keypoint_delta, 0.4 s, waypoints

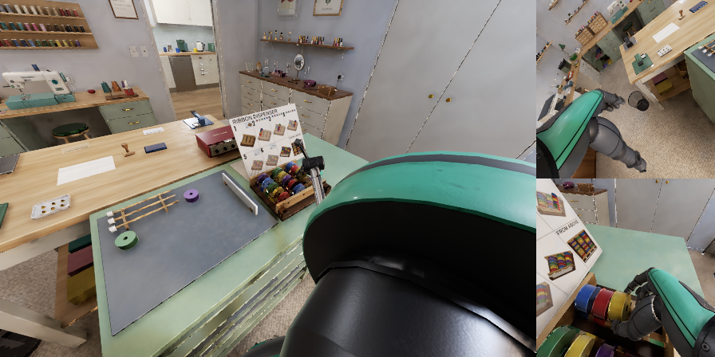R 183 498 665, -32 84 44, 80 -1 60, 33, tips 15 14 124, 15 78 125, 7 45 63, -10 43 56, -22 42 51. L -564 108 -185, 0 100 0, 74 0 -67, 96, tips 15 12 123, 21 -106 124, 4 -106 125, -13 -107 122, -28 -104 102. Base. Head -48 37. Camera 563, 3 63 77, 100 -4 0

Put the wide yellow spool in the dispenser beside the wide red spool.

R508514489500485523476485505t501513498i501488498m500500500r500500500l501499501 L500500500499500499500500500 B500500500
